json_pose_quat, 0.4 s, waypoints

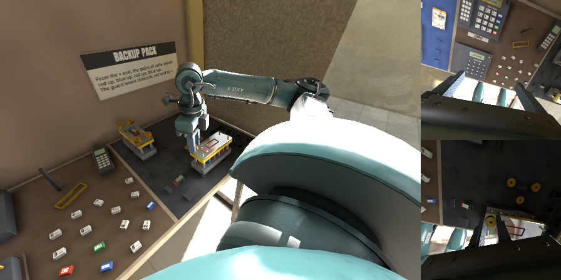R 355 -344 100, 1 0 -100, 33 -94 0, 22. L 467 105 283, 0 0 -100, 0 -100 0, 110. Base. Head -53 39. Camera 81 -68 439, 47 -62 -63, -80 -61 0
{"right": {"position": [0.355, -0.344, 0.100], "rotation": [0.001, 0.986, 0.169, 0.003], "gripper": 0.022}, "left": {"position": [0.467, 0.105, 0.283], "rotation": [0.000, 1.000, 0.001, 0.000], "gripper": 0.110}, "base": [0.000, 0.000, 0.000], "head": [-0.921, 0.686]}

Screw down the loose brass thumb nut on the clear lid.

{"right": {"rotation": [0.002, 0.990, -0.141, 0.003], "gripper": 0.012}}
